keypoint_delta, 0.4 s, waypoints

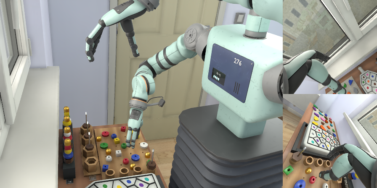R 17 569 755, -1 100 0, -32 0 -95, 43, tips 12 12 105, 20 68 105, 6 67 105. L -45 175 528, 0 100 0, 93 0 37, 81, tips 13 10 103, 18 -89 104, 3 -90 105. Base. Camera 705, 3 45 89, 100 -8 0

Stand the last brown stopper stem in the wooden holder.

R568504477492500508514501494t500501500i500500500m500500500 L500500500 B500500500
